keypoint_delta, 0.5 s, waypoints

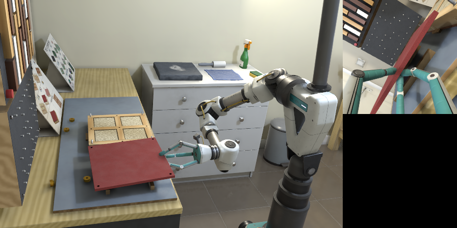R 11 710 1096, -96 -1 -29, -1 100 0, 2, tips 0 -14 198, 3 3 199, -3 3 199. Base. Camera 784, 3 43 90, 100 -7 0

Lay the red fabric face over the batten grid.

R500478500503435502497550500t500535484i459475472m541475472 B500500500
